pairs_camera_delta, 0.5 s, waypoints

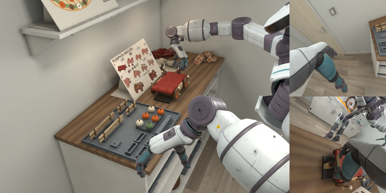R 232 -186 1768, -17 90 40, 52 43 -74, 12, tips 24 35 133, 26 81 136, 9 54 91. L 64 224 820, 5 84 53, 100 -8 4, 119, tips 21 14 152, 30 -130 154, 6 -130 154. Base. Camera 897, -6 -85 -53

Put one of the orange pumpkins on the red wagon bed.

R: position x=-1 y=-14 z=-9 rotation rx=+0.0 ry=+0.1 rz=-0.1 grip=-1 thumb thumb_x=+0 thumb_y=+0 thumb_z=+0 middle middle_x=+0 middle_y=+1 middle_z=+1 | L: position x=+0 y=+0 z=+0 | base forward=+0 left=+0 turn_left=+0.0
